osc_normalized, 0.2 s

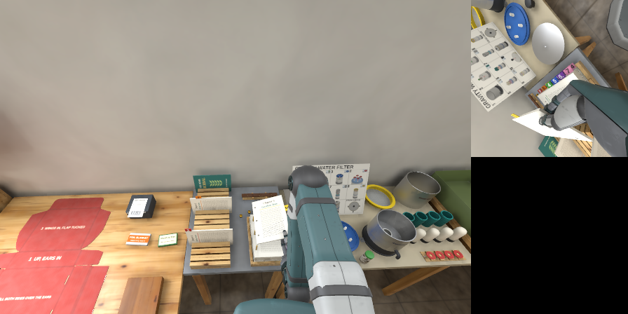R 436 41 202, 96 24 14, 17 -12 -98, 1, tips 15 37 125, 22 52 126, 4 56 126. Base. Camera 22 185 1028, 71 11 -70, 15 -99 0

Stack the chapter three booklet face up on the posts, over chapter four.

[-0.060, -0.017, -0.082, 0.029, -0.026, -0.016, 1.00, 0.000, 0.000, 0.000, 0.000, 0.000, 0.000, 0.000, 0.000, 0.000, 0.000, 0.000, 0.000]
